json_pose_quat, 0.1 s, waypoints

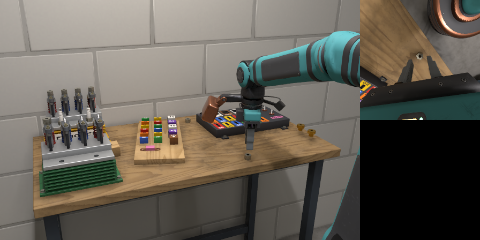R 475 -94 57, -1 0 -100, -83 56 1, 36. Base. Camera -335 613 531, 82 -46 -35, -49 -87 0
{"arm": {"position": [0.475, -0.094, 0.057], "rotation": [0.002, 0.467, -0.884, -0.003], "gripper": 0.036}, "base": [0.000, 0.000, 0.000]}

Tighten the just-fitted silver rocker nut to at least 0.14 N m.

{"arm": {"rotation": [0.005, 0.463, -0.886, -0.001]}}
